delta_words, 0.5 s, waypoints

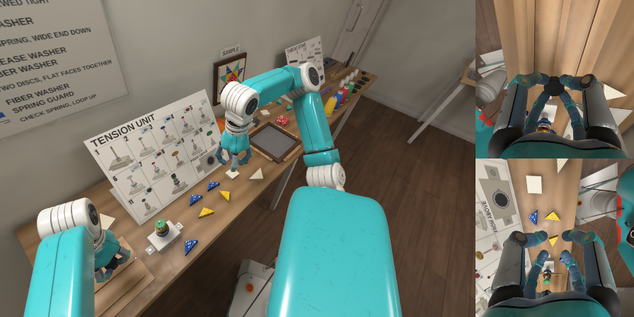R 35 483 437, 1 100 0, 6 0 -100, 34, tips 0 -24 123, 23 0 123, 0 23 123, -23 0 123. L -255 593 172, 0 100 -1, -98 0 -20, 26, tips 0 19 123, 20 0 122, 0 -21 122, -19 0 122. Camera 676, 8 73 68, 99 -10 0

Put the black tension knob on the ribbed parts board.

R right 0 open 1t500499500i501500500m500501500r499500500 L left 8 down 47 near 8 cw 9 close 15t500492497i488500495m500512495r512500495
